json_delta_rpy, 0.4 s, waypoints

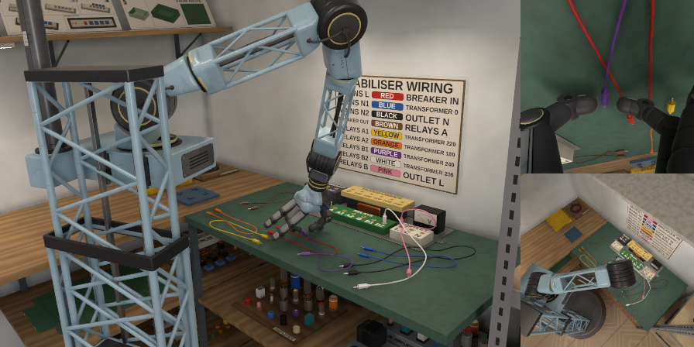R 504 -231 857, 12 31 -94, -74 66 12, 26, tips 0 -26 158, 30 122 160, 0 23 160, -30 125 157. Camera -857 -792 1505, 85 45 -29, 45 -89 -5

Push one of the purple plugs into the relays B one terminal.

{"arm": {"position": {"x": -0.8, "y": 0.0, "z": -9.5}, "rotation": {"roll": -0.3, "pitch": -0.1, "yaw": 0.0}, "thumb": {"thumb_x": 0.0, "thumb_y": -0.3, "thumb_z": -0.2}, "index": {"index_x": 0.0, "index_y": 3.9, "index_z": -3.8}, "middle": {"middle_x": 0.0, "middle_y": 0.2, "middle_z": 0.0}, "ring": {"ring_x": 0.0, "ring_y": -0.3, "ring_z": 0.4}}}
